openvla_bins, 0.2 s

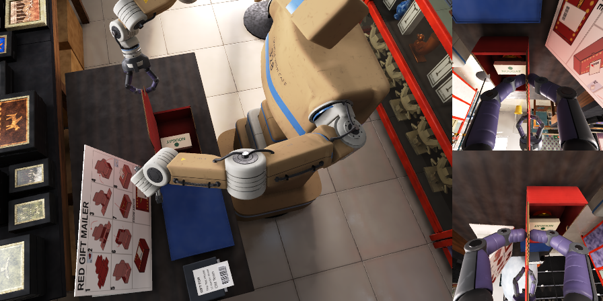R -288 -205 1190, 13 76 64, 97 -23 7, 2, tips 0 -9 130, 0 10 130. L -217 54 1069, -10 -8 99, -97 23 -7, 0, tips 0 7 146, 0 -8 146. Base. Camera 1191, 4 -39 -92

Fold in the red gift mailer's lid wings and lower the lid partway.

128 128 128 128 128 128 0 128 130 128 128 128 128 128 128 128 128 128 128 0 128 121 123 128 137 119 128 128 128
